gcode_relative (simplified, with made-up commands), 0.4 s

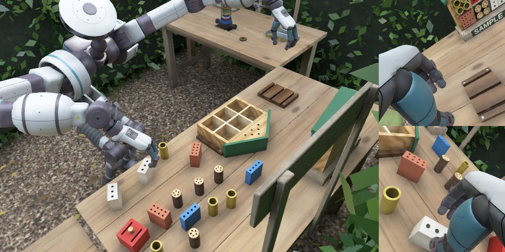R 669 -363 108, 0 0 -100, 98 19 0, 47, tips 21 24 153, 30 91 155, 6 92 154. L 940 470 244, 0 0 -100, -95 30 -1, 51, tips 21 -23 153, 30 -94 155, 6 -93 154. Camera 1230 -882 940, -40 62 -68, 87 49 -7

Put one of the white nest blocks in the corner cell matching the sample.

T1 G91 G1 X0.1 Y0.0 Z-4.1 A0.0 B0.0 C0.0 S47.7
T2 G91 G1 X0.3 Y0.9 Z0.6
